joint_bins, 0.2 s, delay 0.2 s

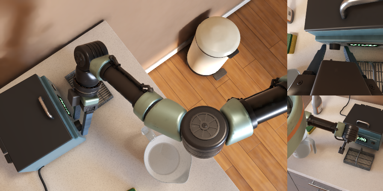R joints 6 88 105 75 -58 -88 -77, 555 -279 62, 52 26 -81, -7 -93 -35, 50. Torso joints 643. Camera 471 -85 824, -14 -19 -97, -80 60 0

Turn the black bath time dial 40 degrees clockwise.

128 135 124 139 122 119 123 161 129
